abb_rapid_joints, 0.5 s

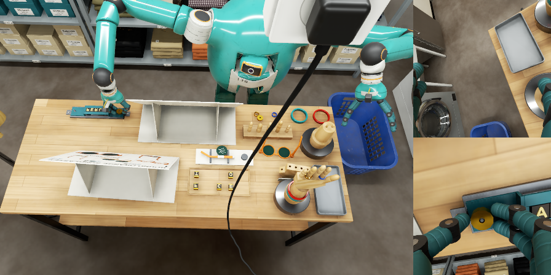R joints 107 125 -121 108 99 -67 97, 256 -583 911, 0 1 -100, -17 -99 -1, 25, tips 0 -23 145, 12 18 146, -12 21 147. L joints 69 92 -22 128 -102 96 -68, 453 346 1170, 63 16 -76, -34 -82 -46, 126, tips 0 75 145, 12 -74 147, -12 -74 147. Torso joints 472. Base. Camera 961 -209 2066, -45 1 -89, -1 100 1
T_ROB_R: MoveAbsJ [106.7,125.3,-120.7,107.6,98.9,-66.7,97.3], vmax, fine, tool0;
T_ROB_R: g_MoveTo 25.0;
T_ROB_R: Set_thumb [0.0,-22.7,145.5];
T_ROB_R: Set_index [11.5,18.2,146.0];
T_ROB_R: Set_middle [-11.5,20.6,146.6];
T_ROB_L: MoveAbsJ [68.6,92.0,-22.5,127.5,-101.8,95.5,-68.0], vmax, fine, tool0;
T_ROB_L: g_MoveTo 126.1;
T_ROB_L: Set_thumb [0.0,75.1,145.4];
T_ROB_L: Set_index [11.5,-74.1,146.5];
T_ROB_L: Set_middle [-11.5,-74.1,146.5];
Set_torso [472.2];
Set_base [0.0,0.0,0.0];

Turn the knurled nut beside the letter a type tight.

T_ROB_R: MoveAbsJ [108.6,125.6,-122.4,108.0,97.8,-67.2,32.5], vmax, fine, tool0;
T_ROB_R: g_MoveTo 27.1;
T_ROB_R: Set_thumb [0.0,-22.7,145.9];
T_ROB_R: Set_index [11.5,21.4,147.0];
T_ROB_R: Set_middle [-11.5,21.3,146.6];
T_ROB_L: MoveAbsJ [68.4,91.8,-22.7,127.5,-102.0,95.4,-68.0], vmax, fine, tool0;
Set_torso [473.2];
Set_base [-0.1,-0.2,0.0];
